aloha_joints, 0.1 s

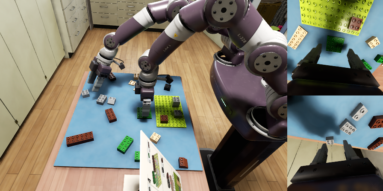R joints -6 60 7 59 22 29 -42, 688 -79 958, 41 23 -88, -51 86 -2, 52. L joints -23 46 -3 104 -1 33 26, 450 22 944, 0 1 -100, -4 100 1, 84. Torso joints 753. Base. Camera 495 541 1495, -5 -72 -69, -100 0 7
[-0.408, 0.802, -0.044, 1.818, -0.009, 0.568, 0.454, 0.89, -0.109, 1.044, 0.122, 1.030, 0.383, 0.514, -0.729, 0.55, 0.753, 0.000, 0.000, 0.000]

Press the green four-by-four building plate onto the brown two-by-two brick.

[-0.408, 0.801, -0.044, 1.819, -0.008, 0.568, 0.453, 0.89, -0.112, 1.229, 0.022, 0.816, 0.302, 0.597, -0.565, 0.55, 0.753, 0.000, 0.000, 0.000]
